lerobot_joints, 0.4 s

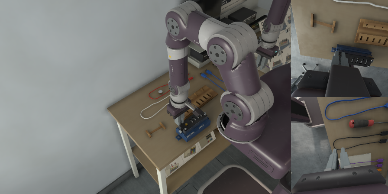R joints 29 21 46 109 1 5 60, 298 -318 124, -1 1 -100, 100 0 -1, 12. L joints 1 28 47 106 -3 -3 2, 327 193 87, 1 0 -100, 0 -100 0, 8. Torso joints 814. Base. Camera -156 618 940, 60 -34 -73, -59 -80 -11
{"right_j1.pos": 28.5, "right_j2.pos": 21.0, "right_j3.pos": 46.0, "right_j4.pos": 108.8, "right_j5.pos": 1.0, "right_j6.pos": 4.6, "right_j7.pos": 60.3, "right_grip.pos": 13, "left_j1.pos": 1.1, "left_j2.pos": 28.5, "left_j3.pos": 47.1, "left_j4.pos": 106.4, "left_j5.pos": -2.7, "left_j6.pos": -2.7, "left_j7.pos": 1.6, "left_grip.pos": 9, "t1.pos": 813.5, "forward.pos": 0.0, "left.pos": 0.0, "turn_left.pos": 0.0}

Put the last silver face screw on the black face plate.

{"right_j1.pos": 28.5, "right_j2.pos": 21.1, "right_j3.pos": 45.9, "right_j4.pos": 108.8, "right_j5.pos": 0.9, "right_j6.pos": 4.6, "right_j7.pos": 60.4, "right_grip.pos": 13, "left_j1.pos": 0.6, "left_j2.pos": 28.8, "left_j3.pos": 47.4, "left_j4.pos": 106.2, "left_j5.pos": -2.1, "left_j6.pos": -3.0, "left_j7.pos": 1.4, "left_grip.pos": 7, "t1.pos": 813.5, "forward.pos": 0.0, "left.pos": 0.0, "turn_left.pos": 0.0}
